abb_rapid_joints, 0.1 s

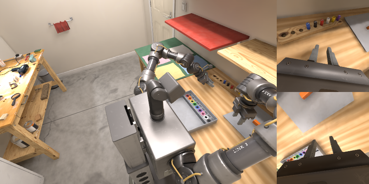R joints 137 9 -123 106 -54 39 -154, 475 -90 147, 0 0 -100, -34 -94 0, 44. L joints 113 54 -117 115 -36 -11 -65, 611 251 72, 60 -40 -70, -55 -83 1, 27. Torso joints 552. Base. Camera -78 -355 860, 13 71 -70, 93 -33 -16
T_ROB_R: MoveAbsJ [137.4,9.0,-122.7,106.2,-53.8,38.6,-154.0], vmax, fine, tool0;
T_ROB_R: g_MoveTo 43.6;
T_ROB_L: MoveAbsJ [112.9,53.5,-116.6,114.8,-35.8,-11.2,-65.3], vmax, fine, tool0;
T_ROB_L: g_MoveTo 27.4;
Set_torso [551.6];
Set_base [0.0,0.0,0.0];

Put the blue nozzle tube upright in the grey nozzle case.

T_ROB_L: MoveAbsJ [112.1,49.1,-116.2,112.4,-38.6,-17.8,-56.2], vmax, fine, tool0;
Set_base [0.1,0.0,0.0];
